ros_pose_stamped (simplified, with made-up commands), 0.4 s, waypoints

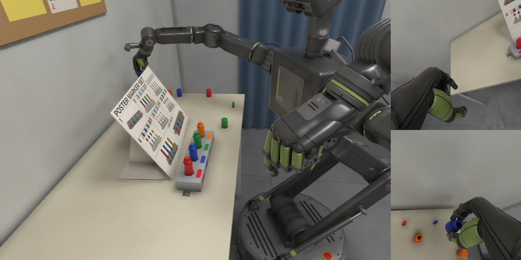R 591 -555 171, 0 0 -100, 48 -88 1, 20, tips 16 29 125, 24 65 125, 6 63 126, -10 42 56, -22 42 51. L 340 430 301, 0 0 -100, -100 9 0, 27, tips 15 -17 125, 15 -75 125, 6 -44 74, -10 -41 66, -21 -39 59. Base. Camera 544 727 599, -13 -84 -53, -98 20 -8
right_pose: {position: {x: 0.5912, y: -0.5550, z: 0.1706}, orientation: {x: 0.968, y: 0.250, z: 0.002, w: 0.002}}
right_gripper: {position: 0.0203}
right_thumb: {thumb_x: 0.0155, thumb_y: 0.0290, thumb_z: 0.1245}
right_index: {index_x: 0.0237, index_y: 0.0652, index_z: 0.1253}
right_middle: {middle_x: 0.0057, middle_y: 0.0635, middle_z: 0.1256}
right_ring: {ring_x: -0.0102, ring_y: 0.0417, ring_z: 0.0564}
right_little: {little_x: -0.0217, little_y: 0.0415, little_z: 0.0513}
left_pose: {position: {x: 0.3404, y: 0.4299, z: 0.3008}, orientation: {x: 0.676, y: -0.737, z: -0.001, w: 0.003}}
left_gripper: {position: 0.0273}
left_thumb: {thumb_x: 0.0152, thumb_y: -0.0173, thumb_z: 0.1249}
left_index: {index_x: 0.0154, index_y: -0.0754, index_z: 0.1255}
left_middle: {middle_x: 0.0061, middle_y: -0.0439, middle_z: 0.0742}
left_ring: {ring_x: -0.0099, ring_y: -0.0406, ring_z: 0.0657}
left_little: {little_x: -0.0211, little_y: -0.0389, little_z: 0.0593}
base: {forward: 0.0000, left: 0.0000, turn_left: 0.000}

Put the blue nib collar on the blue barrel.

right_pose: {position: {x: 0.5792, y: -0.5100, z: 0.2583}, orientation: {x: 0.924, y: 0.381, z: 0.002, w: 0.004}}
right_gripper: {position: 0.0054}
right_thumb: {thumb_x: 0.0165, thumb_y: 0.0450, thumb_z: 0.1195}
right_index: {index_x: 0.0228, index_y: 0.0583, index_z: 0.1230}
right_middle: {middle_x: 0.0056, middle_y: 0.0545, middle_z: 0.1216}
right_ring: {ring_x: -0.0102, ring_y: 0.0437, ring_z: 0.0554}
right_little: {little_x: -0.0213, little_y: 0.0414, little_z: 0.0515}
left_pose: {position: {x: 0.3405, y: 0.4298, z: 0.3009}, orientation: {x: 0.676, y: -0.737, z: -0.001, w: 0.002}}
left_thumb: {thumb_x: 0.0153, thumb_y: -0.0174, thumb_z: 0.1249}
left_index: {index_x: 0.0153, index_y: -0.0760, index_z: 0.1254}
left_middle: {middle_x: 0.0060, middle_y: -0.0440, middle_z: 0.0744}
left_ring: {ring_x: -0.0101, ring_y: -0.0406, ring_z: 0.0654}
left_little: {little_x: -0.0208, little_y: -0.0388, little_z: 0.0594}
base: {forward: 0.0001, left: 0.0000, turn_left: 0.000}
